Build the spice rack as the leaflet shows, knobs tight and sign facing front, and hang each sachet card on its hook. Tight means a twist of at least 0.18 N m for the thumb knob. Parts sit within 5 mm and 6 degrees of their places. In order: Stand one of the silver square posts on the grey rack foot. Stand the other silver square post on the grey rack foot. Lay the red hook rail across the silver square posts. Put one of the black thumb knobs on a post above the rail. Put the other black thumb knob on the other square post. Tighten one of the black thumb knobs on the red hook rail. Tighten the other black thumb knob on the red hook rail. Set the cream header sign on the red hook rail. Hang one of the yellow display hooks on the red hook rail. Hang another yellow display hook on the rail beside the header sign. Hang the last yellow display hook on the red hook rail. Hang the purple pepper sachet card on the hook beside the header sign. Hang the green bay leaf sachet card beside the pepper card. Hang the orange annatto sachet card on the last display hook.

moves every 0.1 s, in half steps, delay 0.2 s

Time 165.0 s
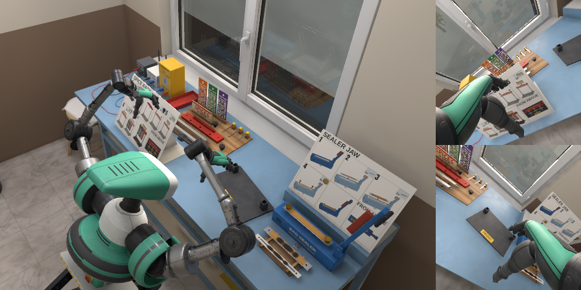C541 R503765510501600499575500566096t515488623i521606624m504606625r487607622l472604602e522751424 L429755592500600501425500433096t515512623i521394624m504394625r487393622l472396602e356771573

hold
R498496498 L498496498
R498486498e502496504 L498486498e502492502
R496474496e502488506 L496474496e504482502
R496464496502500498500e498476502 L496464496502500498500e500470498
R496460496e496468498 L496458496e496464496
R498452498e492458498 L498450496e498452494
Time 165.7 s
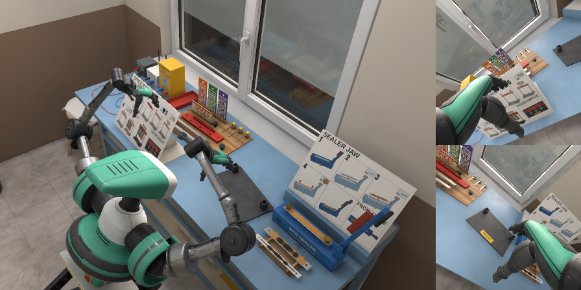C541 R503761510501600500575500566096t515488623i521606624m504606625r487607622l472604602e522749425 L429751592500600501425501433096t515512623i521394624m504394625r487393622l472396602e357767574

R500444498e490452498 L498442498e500446494
R500440498e488450497 L498442498e502444494
R500446500e488450495 L500448500e498448492
R500456500e488452493 L500456500e492450490
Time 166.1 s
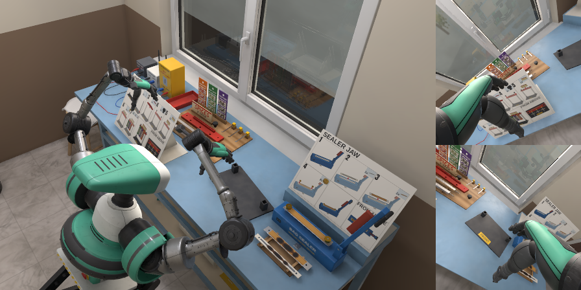C541 R502750509501600500575499566096t515488623i521606624m504606625r487607622l472604602e520739425 L428740591501600501425501433096t515512623i521394624m504394625r487393622l472396602e357757572

R500458500e490454492 L500456500e492452490
R500456500e490454490 L500454500e492450490
R500454500e488452491 L500452500e494450490
R500458498e490456492 L500458500e496456492
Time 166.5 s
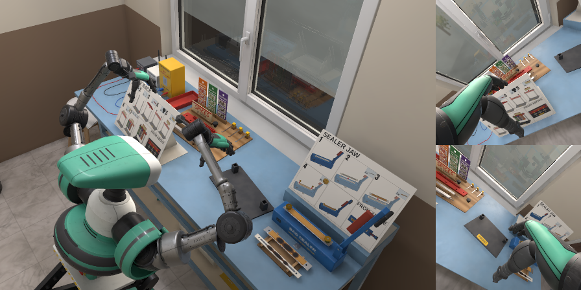C541 R502741509501600500575499567096t515488623i521606624m504606625r487607622l472604602e517729423 L428730591501600501425501433096t515512623i521394624m504394625r487393622l472396602e356746571

R500456500e490456492 L500458500e496456492
R500456502e488454493 L502458500e492452492
R500460500e490456492 L500458500e494456492
R500458498e490456492 L500458500e498456492
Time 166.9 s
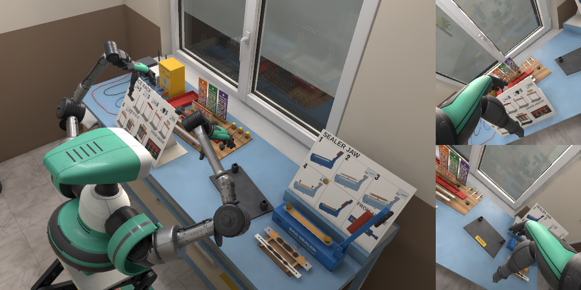C541 R502731509501600500575499567096t515488623i521606624m504606625r487607622l472604602e515720422 L428721591501600501425501434096t515512623i521394624m504394625r487393622l472396602e355736569

R502456500e490454492 L500456500e496454492
R502454500e488454495 L502454502e498452492
R500460500e490458494 L502460502e500458494
R500462500e490460496 L502462500e500460494
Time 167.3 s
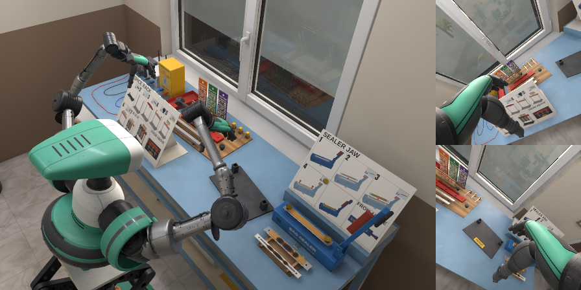C541 R502723509501600500575499567096t515488623i521606624m504606625r487607622l472604602e513711421 L428713591501600501425501433096t515512623i521394624m504394625r487393622l472396602e354727567

R502464502e492462496 L500462500e500462494
R502460500e490458496 L500458500e502460494
R500460500e492460496 L500460500e502460494
R500458500e490458498 L500460500e502458494
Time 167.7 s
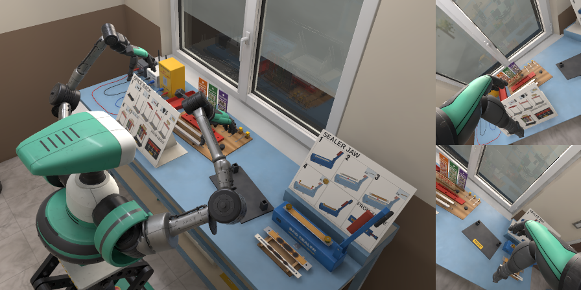C541 R503715510501600500575499567096t515488623i521606624m504606625r487607622l472604602e511702420 L428705591501600501425501433096t515512623i521394624m504394625r487393622l472396602e355719566

R500462500500500500500e492460498 L500462502e504462496
R502462500e492460498 L502460502e506462496
R502458502e492458498 L502458502e506460496
R502460502e492458498 L502462500498500500500e504460496
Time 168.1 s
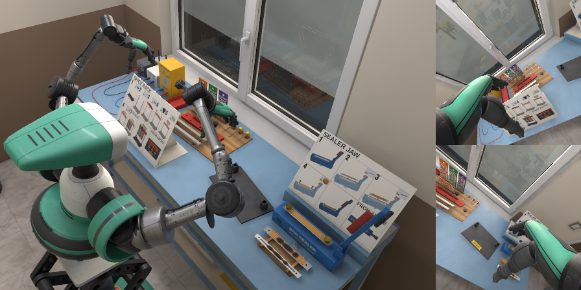C541 R503707509501600500575499567096t515488623i521606624m504606625r487607622l472604602e509694419 L429697591501600501425501433096t515512623i521394624m504394625r487393622l472396602e356711565

R500470500e494462496 L502470500e502466496
R502480500e496474498 L502478502e504478498
R502490500498500500500e500490502 Le508492500
R502498502 L502500502500500502500
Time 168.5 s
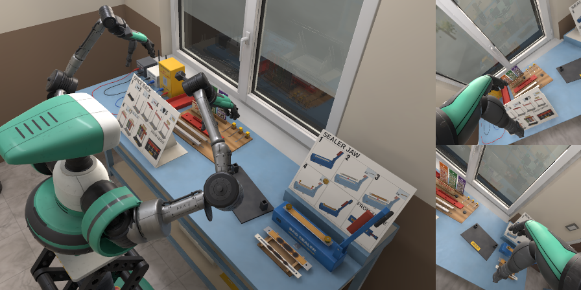C541 R503700510501600500575499567096t515488623i521606624m504606625r487607622l472604602e508687419 L429689592501600500425501433096t515512623i521394624m504394625r487393622l472396602e356704564

hold
R500500500
hold
hold
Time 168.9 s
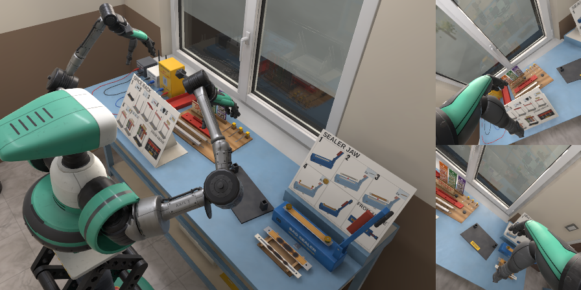C541 R503699510501600499575500567096t515488623i521606624m504606625r487607622l472604602e508687419 L429689592500600500425500433096t515512623i521394624m504394625r487393622l472396602e357704564

R498498498502500502500 L498496498
R496500500502500504500
R492502502502500508500
R486506505505502514500
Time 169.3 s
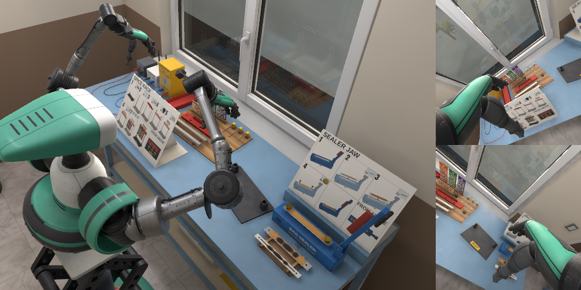C541 R503699510500600500575500567096t515488623i521606624m504606625r487607622l472604602e508687419 L429689592500600500425500433096t515512623i521394624m504394625r487393622l472396602e357704564

R478510507509502522500e502504494
R470512509511502530500e503506488
R462510510514502537500e505512488
R456508510514504545500e507518488
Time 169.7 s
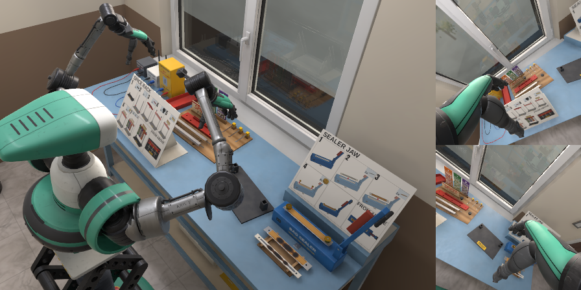C541 R499701511489599504575506566096t515488623i521606624m504606625r487607622l472604602e509689418 L429689592500600500425500433096t515512623i521394624m504394625r487393622l472396602e357704564

R450506510514508553500e507518486
R444498511515510561500e507518484
R438488509515512569500e507518478
R438478507514516577500e509528478
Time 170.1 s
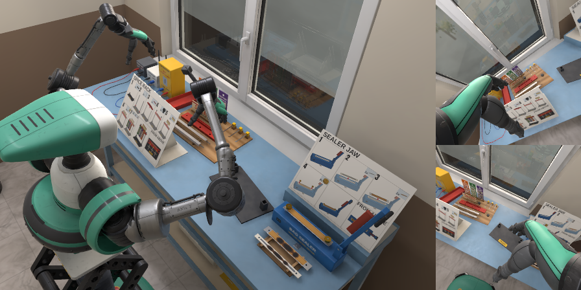C541 R489703514457589514573525564096t515488623i521606624m504606625r487607622l472604602e510692415 L429689592500600500425500433096t515512623i521394624m504394625r487393622l472396602e357704564

R440466505510520588500e509530476
R446450502506522594500e507528476
R456438500503524602500e507530472
R472426497497526608500e507532470
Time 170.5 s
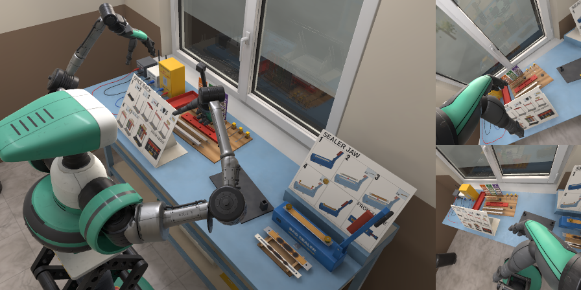C541 R474696516419552528557557560096t515488623i521606624m504606625r487607622l472604602e512697411 L429689592500600500425500433096t515512623i521394624m504394625r487393622l472396602e357704564

R490412496493526616500e504530466
R512408493486526621500e502528466
R536406492480524627500e503532468
R560408491476520631500e500530464 Le502500498
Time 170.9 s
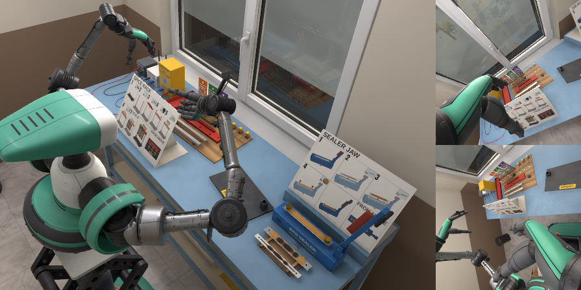C541 R469678516412485545510586550096t515488623i521606624m504606625r487607622l472604602e513703404 L429689592500600500425500433096t515512623i521394624m504394625r487393622l472396602e357704564

R584424492472518637500e498532460
R606432489470514640500e496528460
R623456486468512642500e494530456
R637472482472512639500e492526456
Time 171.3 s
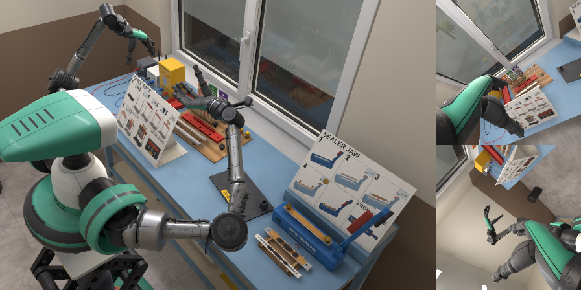C541 R484658516462433564440570538096t515488623i521606624m504606625r487607622l472604602e512708397 L429689592500600500425500433096t515512623i521394624m504394625r487393622l472396602e358704565

R649486473478516633500e488516449
R656508463484526623500e486516447
R658524449483536613500e481510443
R647548437479542603500e475504435
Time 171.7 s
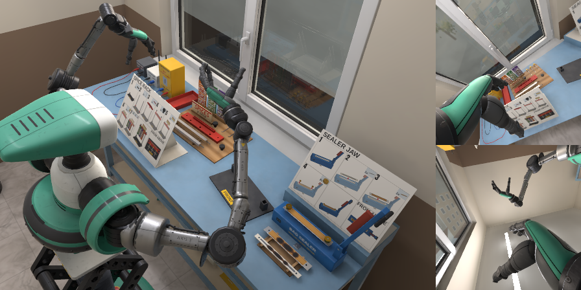C541 R515654512533445577408499538096t515488623i521606624m504606625r487607622l472604602e510712387 L429689592500600500425500433096t515512623i521394624m504394625r487393622l472396602e358704565

R629570426474542595500e473496439
R606586419472540589500e473498445
R590598414472538587500
R578594408474538585500
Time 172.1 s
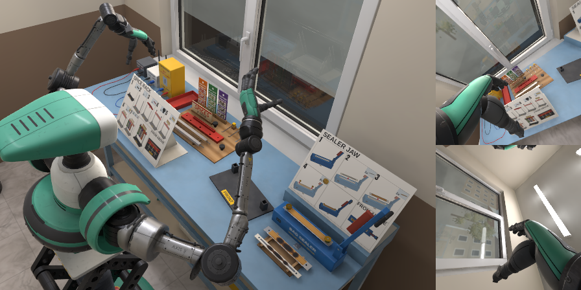C541 R545667499576497565442451565096t515488623i521606624m504606625r487607622l472604602e505712375 L429689592500600500425500433096t515512623i521394624m504394625r487393622l472396602e357704564

R566590403478538581500
R553582397482538577500
R539572396485540573500
R523564399487538569500
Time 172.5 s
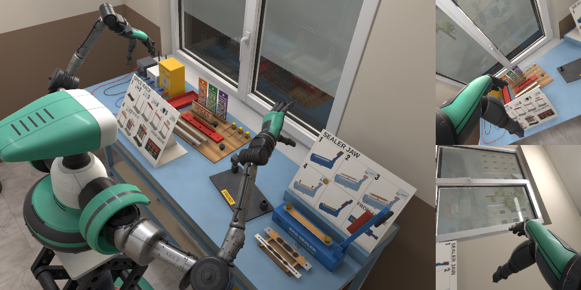C541 R561688480575552541494445583096t515488623i521606624m504606625r487607622l472604602e500711367 L429689592500600500425500433096t515512623i521394624m504394625r487393622l472396602e358704565

R508558406489536565500
R498550410491534560500
R488542418491532554500
R483536425490528549500
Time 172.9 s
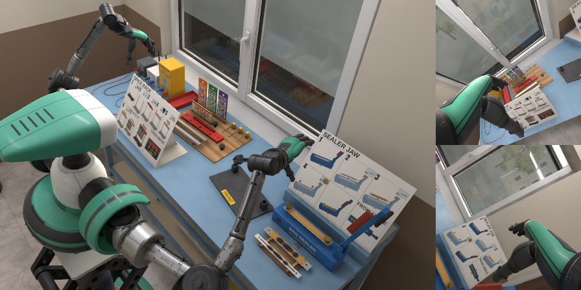C541 R564703459549585518539460583096t515488623i521606624m504606625r487607622l472604602e496710362 L429689592500600500425500433096t515512623i521394624m504394625r487393622l472396602e358704564

R479530433490524543500
R479522441492522536500
R478516451493520532500
R478512459493516526500
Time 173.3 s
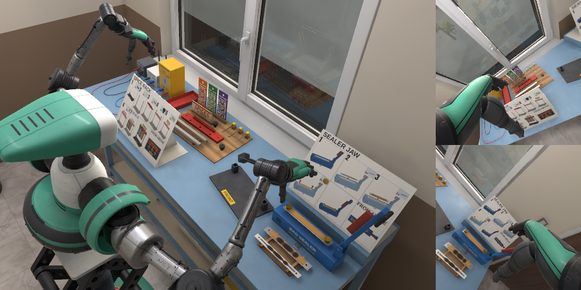C541 R559711443521598506564482574096t515488623i521606624m504606625r487607622l472604602e494709360 L429689592500600500425500433096t515512623i521394624m504394625r487393622l472396602e358704564

R482508467495512520500
R487506475497508516500
R491504482496506510500
R496502492498502506500
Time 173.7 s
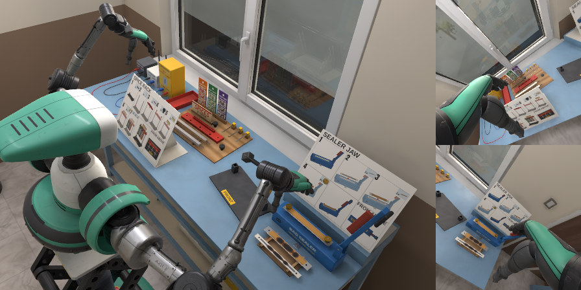C541 R555713435504600501574496567096t515488623i521606624m504606625r487607622l472604602e493709358 L429689592500600500425500433096t515512623i521394624m504394625r487393622l472396602e358704565

R498500498
hold
hold
hold
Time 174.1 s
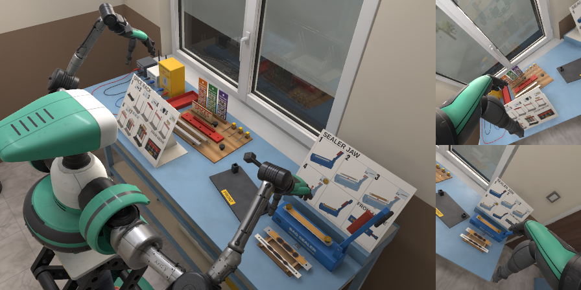C541 R554714433500600500575500566096t515488623i521606624m504606625r487607622l472604602e493709358 L429689592500600500425500433096t515512623i521394624m504394625r487393622l472396602e358704565

Li501500500r500507501l500501501
Li502500500m501500500r500533498l502518507
Lm502500500r502562474l505549500
Li502500500r502556453l507563474
Lr503533451l505545455
Lr502508471l503518458
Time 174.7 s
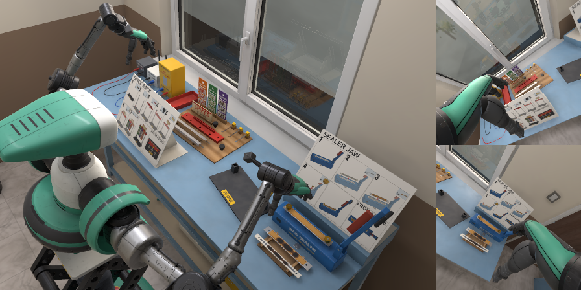C541 R554714433500600500575500566096t515488623i521606624m504606625r487607622l472604602e493709358 L429689592500600500425500433096t515512623i523394624m505394625r487443610l474430608e358704565

hold
Ll501500496
Lr500499496l501499497
Ri501500500r500493501l500499501 Ll500499498
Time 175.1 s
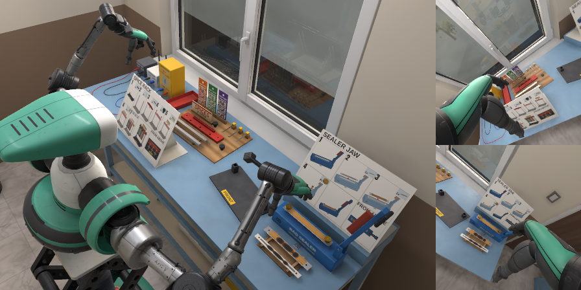C541 R554714433500600500575500566096t515488623i521606624m504606625r487607622l472604602e493709358 L429689592500600500425500433096t515512623i524395624m506394625r490461570l478462562e358704564

Ri502500500m501500500r500467498l502482507 Lr500500498l500500498
Rm502500500r502438474l505451500 Lr500500499l500500499
Ri502500500r502444453l507437475
Rr503467451l505454452
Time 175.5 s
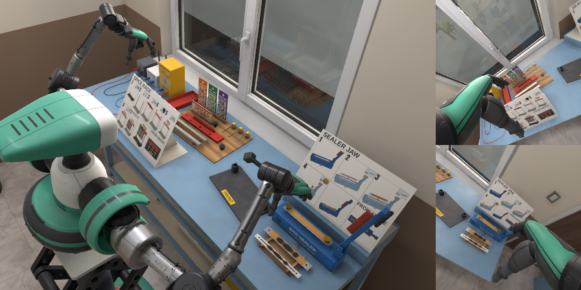C541 R554714433500600500575500566096t515488623i522605624m504606625r487586622l473595607e493709358 L429689592500600500425500433096t515512623i524395624m506394625r490460567l479461560e358704565

Rr502492471l503482460
hold
Rl500502495
Rr500501496l501501496 B501501501
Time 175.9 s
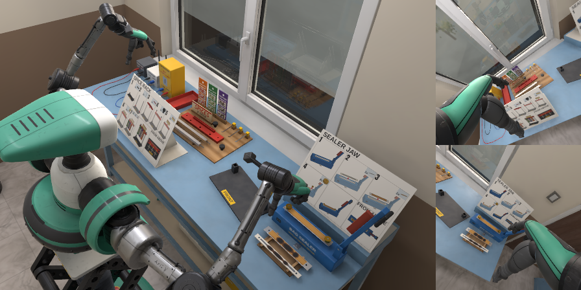C541 R554714433500600500575500566096t515488623i524605624m506606625r490539571l478538564e493709358 L429689592500600500425500433096t515512623i524395624m506394625r490460566l479461559e358704565

B505505503
B512511507
B519517511
B526523515
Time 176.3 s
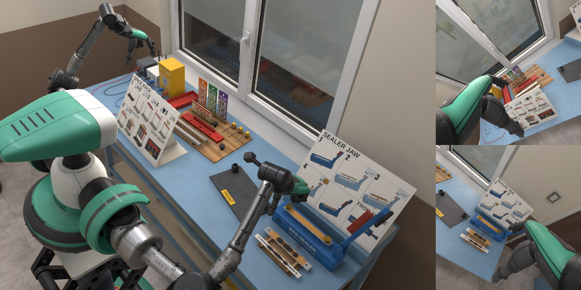C541 R554714435500600501575500567096t515488623i524605624m506606625r490540567l479539560e494709362 L428688593500600501426500433096t515512623i524395624m506394625r490460566l479461559e357704567

B531529518
B535533521
B538536523
B542539525
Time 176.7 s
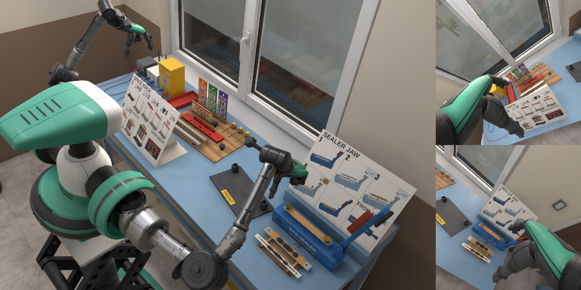C541 R556714458500600500571500570096t515488623i524605624m506606625r490540567l479539559e499709383 L424689610500600501429500430096t515512623i524395624m506394625r490460566l479461559e352704581

B543541526
B543541526
B542539525
B540537523
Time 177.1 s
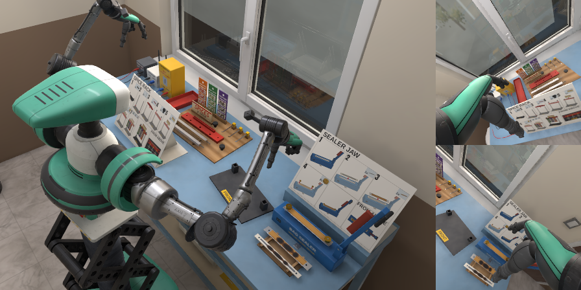C541 R556714492500600500566500575096t515488623i524605624m506606625r490540567l479539559e505709414 L414689634500600500434500425096t515512623i524395624m506394625r490460566l479461559e345704601

B536534521
B532530519
B527525516
B520519512
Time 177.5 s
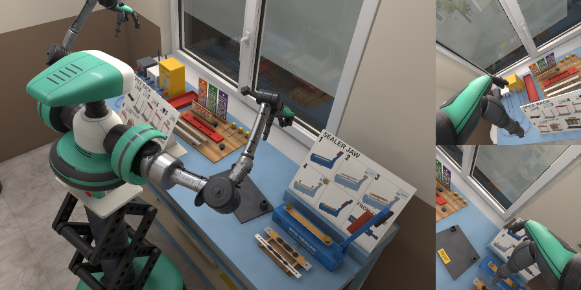C541 R555714524500600500561500579096t515488623i524605624m506606625r490540567l479539559e509709441 L403689657500600500439500421096t515512623i524395624m506394625r490460566l479461559e337704618

B513513508
B507506504
hold
hold
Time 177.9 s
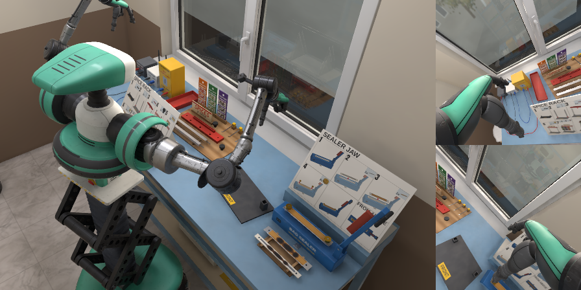C541 R553714540500600500559500581096t515488623i524605624m506606625r490540567l479539559e510709453 L397689668500600500441500419096t515512623i524395624m506394625r490460566l479461559e333704625

hold
hold
hold
R492508510t500504501i500493501m500495500 L496504502t500496501i500507501m500504500
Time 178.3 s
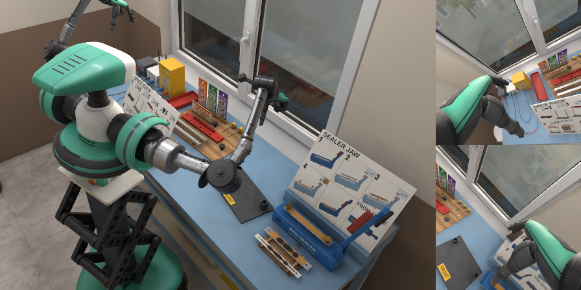C541 R553714538500600500559500581096t515488623i524605624m506606625r490540567l479539559e510709452 L398689666500600501441500419096t515512623i524395624m506394625r490460566l479461559e333704625

R487518519504500502500t500510501i500487501m500490500 L492506500t500490501i500513501m500510500
R476536537506502506500t500511501i500486501m500488500 L486512501t500489501i500514501m500512500
R465550556508502506500t500512500i500488500m500488500 L480518503t500488500i500512500m500512500
R453566574510502508500t500512500i500489500m500488500 L474524505t500488500i500511500m500512500
